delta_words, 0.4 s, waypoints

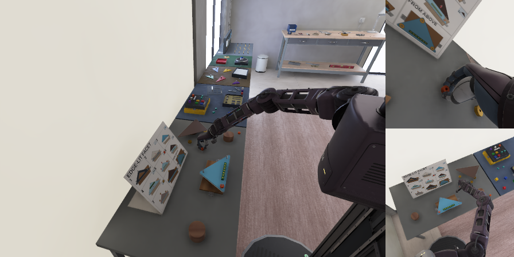R 36 743 830, 0 100 1, -90 0 44, 7, tips 12 29 105, 20 51 106, 4 46 105, -8 34 52, -17 33 48. Base. Camera 1501, -2 59 81, 100 3 0

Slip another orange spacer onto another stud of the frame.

R up 58 tipnear 1 ccw 1 close 7t502511497i498490497m500498499r500500497l500500497
